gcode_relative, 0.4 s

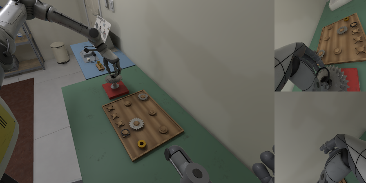R 535 -232 508, 14 99 -3, 94 -14 -31, 104, tips 9 -10 133, 25 112 135, 7 113 135, -11 113 131. L 463 529 148, 2 -2 -100, -72 70 -3, 37, tips 14 -23 134, 26 -76 135, 7 -76 135, -11 -44 67. Base. Camera 428 -276 654, 17 75 -64, 97 -25 -3

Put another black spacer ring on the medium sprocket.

T1 G91 G1 X0.1 Y0.4 Z0.0
T2 G91 G1 X0.1 Y9.4 Z-7.4 A0.1 B-0.3 C1.0 S22.3
